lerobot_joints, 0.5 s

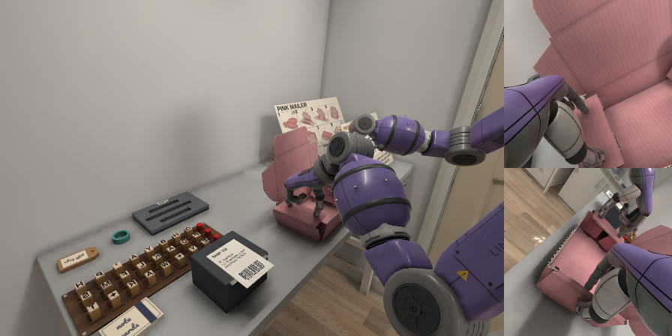R joints 54 33 -34 91 72 -76 -66, 495 -118 52, 17 1 -98, -2 100 1, 11, tips 16 28 124, 15 66 125, 7 44 66, -10 42 59. L joints 39 16 -30 117 4 -90 42, 482 84 82, 2 -11 -99, -99 -11 -1, 40, tips 14 -8 124, 15 -84 125, 6 -43 74, -10 -40 66. Torso joints 461. Base. Camera 177 614 449, 62 -68 -39, -73 -68 1
{"right_j1.pos": 54.1, "right_j2.pos": 32.5, "right_j3.pos": -33.8, "right_j4.pos": 91.2, "right_j5.pos": 72.2, "right_j6.pos": -75.6, "right_j7.pos": -65.8, "right_grip.pos": 12, "right_thumb_x.pos": 16.4, "right_thumb_y.pos": 28.3, "right_thumb_z.pos": 123.9, "right_index_x.pos": 15.2, "right_index_y.pos": 65.8, "right_index_z.pos": 125.0, "right_middle_x.pos": 6.7, "right_middle_y.pos": 43.9, "right_middle_z.pos": 66.4, "right_ring_x.pos": -10.0, "right_ring_y.pos": 42.0, "right_ring_z.pos": 59.1, "left_j1.pos": 39.5, "left_j2.pos": 16.4, "left_j3.pos": -29.8, "left_j4.pos": 116.9, "left_j5.pos": 4.1, "left_j6.pos": -90.2, "left_j7.pos": 42.4, "left_grip.pos": 42, "left_thumb_x.pos": 14.4, "left_thumb_y.pos": -8.4, "left_thumb_z.pos": 123.8, "left_index_x.pos": 15.2, "left_index_y.pos": -83.9, "left_index_z.pos": 125.4, "left_middle_x.pos": 6.5, "left_middle_y.pos": -43.3, "left_middle_z.pos": 74.0, "left_ring_x.pos": -9.8, "left_ring_y.pos": -40.2, "left_ring_z.pos": 66.3, "t1.pos": 460.9, "forward.pos": 0.0, "left.pos": 0.0, "turn_left.pos": 0.0}

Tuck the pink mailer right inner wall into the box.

{"right_j1.pos": 54.4, "right_j2.pos": 32.4, "right_j3.pos": -33.8, "right_j4.pos": 91.0, "right_j5.pos": 72.2, "right_j6.pos": -75.8, "right_j7.pos": -65.8, "right_grip.pos": 12, "right_thumb_x.pos": 15.8, "right_thumb_y.pos": 28.5, "right_thumb_z.pos": 124.3, "right_index_x.pos": 15.3, "right_index_y.pos": 64.5, "right_index_z.pos": 124.9, "right_middle_x.pos": 6.3, "right_middle_y.pos": 43.7, "right_middle_z.pos": 71.2, "right_ring_x.pos": -10.0, "right_ring_y.pos": 40.2, "right_ring_z.pos": 63.6, "left_j1.pos": 38.4, "left_j2.pos": 16.4, "left_j3.pos": -30.4, "left_j4.pos": 116.0, "left_j5.pos": 2.9, "left_j6.pos": -87.8, "left_j7.pos": 42.9, "left_grip.pos": 40, "left_thumb_x.pos": 15.1, "left_thumb_y.pos": -10.4, "left_thumb_z.pos": 124.9, "left_index_x.pos": 15.5, "left_index_y.pos": -84.6, "left_index_z.pos": 125.3, "left_middle_x.pos": 6.5, "left_middle_y.pos": -43.3, "left_middle_z.pos": 73.8, "left_ring_x.pos": -9.9, "left_ring_y.pos": -40.2, "left_ring_z.pos": 66.4, "t1.pos": 460.0, "forward.pos": 0.0, "left.pos": 0.0, "turn_left.pos": 0.0}
